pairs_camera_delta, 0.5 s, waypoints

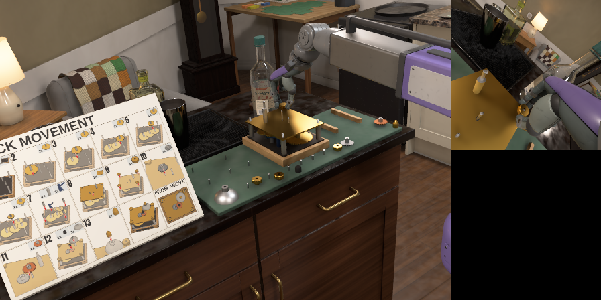R 167 -134 1329, 12 89 45, -68 -26 69, 19, tips 15 30 122, 24 64 123, 6 65 124, -9 31 78, -18 32 71. Base. Camera 599, -12 -89 -45

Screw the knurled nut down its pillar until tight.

position x=+0 y=+0 z=+0 rotation rx=+5.0 ry=+39.5 rz=+20.1 grip=-18 thumb thumb_x=+4 thumb_y=+29 thumb_z=-13 index index_x=-2 index_y=-15 index_z=-4 middle middle_x=-1 middle_y=-17 middle_z=-8 ring ring_x=+0 ring_y=-2 ring_z=-7 little little_x=+3 little_y=-1 little_z=-7 | base forward=+0 left=+0 turn_left=+0.0
